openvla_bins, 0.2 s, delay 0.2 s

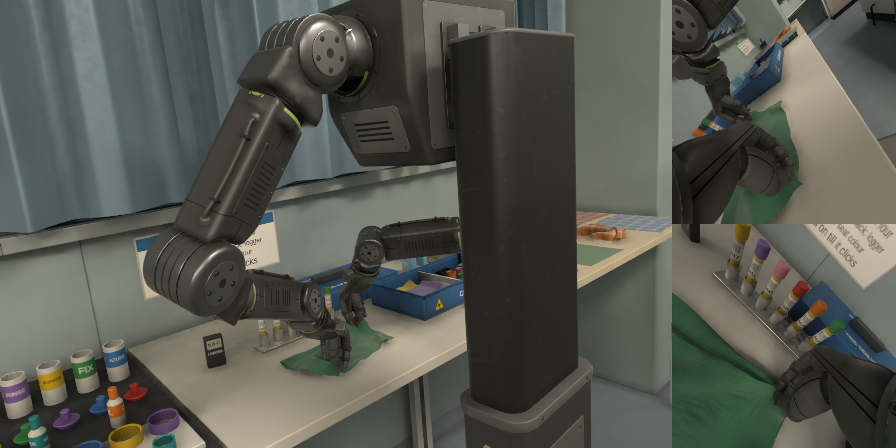R 49 232 1161, 23 97 2, -62 13 78, 0, tips 15 37 101, 17 50 105, 3 49 104, -11 46 102, -23 47 92. L 8 282 984, 12 97 22, -44 25 -86, 0, tips 13 -38 102, 18 -49 105, 3 -47 104, -11 -44 102, -23 -46 92. Base. Camera 473, -10 -98 -19

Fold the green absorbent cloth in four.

128 128 128 128 128 128 1 128 128 128 128 128 128 128 128 128 128 128 128 128 128 128 121 116 130 128 128 128 2 128 128 128 128 128 128 128 129 128 128 128 128 128 128 128 128 128 128
